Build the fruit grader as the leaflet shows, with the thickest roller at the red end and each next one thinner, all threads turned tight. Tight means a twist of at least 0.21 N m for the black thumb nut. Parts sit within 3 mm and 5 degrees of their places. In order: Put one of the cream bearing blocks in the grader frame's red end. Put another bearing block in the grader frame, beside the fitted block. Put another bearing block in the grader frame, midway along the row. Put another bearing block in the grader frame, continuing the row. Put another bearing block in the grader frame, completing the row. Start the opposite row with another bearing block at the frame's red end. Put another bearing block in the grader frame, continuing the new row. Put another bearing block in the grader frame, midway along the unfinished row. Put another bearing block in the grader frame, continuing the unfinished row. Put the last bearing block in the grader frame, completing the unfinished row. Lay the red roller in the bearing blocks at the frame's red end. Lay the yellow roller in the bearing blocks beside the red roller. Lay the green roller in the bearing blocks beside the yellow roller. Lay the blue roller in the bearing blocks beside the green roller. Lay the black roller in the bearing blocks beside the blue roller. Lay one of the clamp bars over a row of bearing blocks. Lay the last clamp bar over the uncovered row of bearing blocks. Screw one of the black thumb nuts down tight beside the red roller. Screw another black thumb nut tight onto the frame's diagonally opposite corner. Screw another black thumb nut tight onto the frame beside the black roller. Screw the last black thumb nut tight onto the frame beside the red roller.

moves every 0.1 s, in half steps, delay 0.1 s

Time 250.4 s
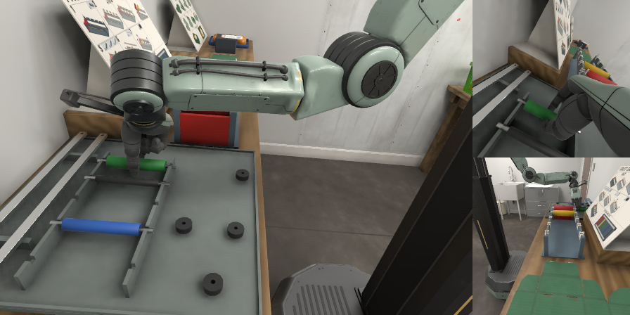C534 R452591378480598501504500600009t520535648i521575650m508552586r486548575e550532367

R500422500i502486496m500500496r500501497
R502398504t502515496m500500496r500501497
R507386521
R515396546499498498500m500500496r500501497
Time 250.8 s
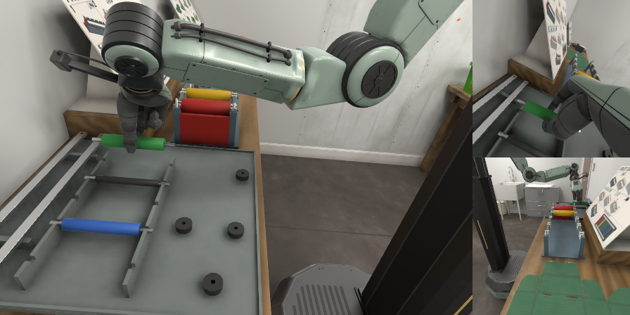C534 R452575378480598501504500600009t519536648i521575650m509552580r486549571e550532367

R531434581
R543476610
R549502623500500500500m500502499r500502499
R548510625
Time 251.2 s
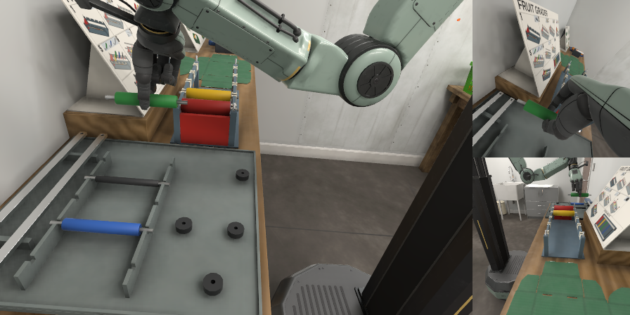C534 R458560394480598500503500600009t519536648i521575650m509552577r486550568e553534374

R547512624
R548512621503498501500
R548514621
R546514622
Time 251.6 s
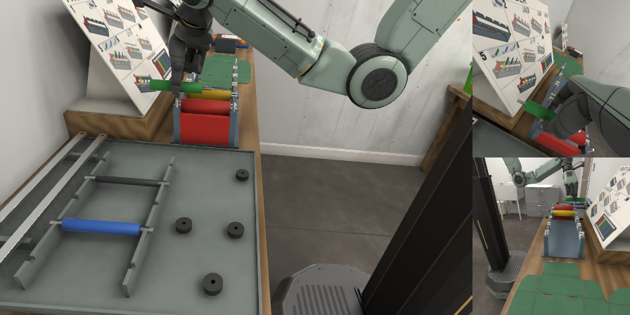C534 R469563422480598499502501600010t519536648i521575650m509554576r486552568e564539383

R546512622502500499500
R546512617
R542516608
R535518592
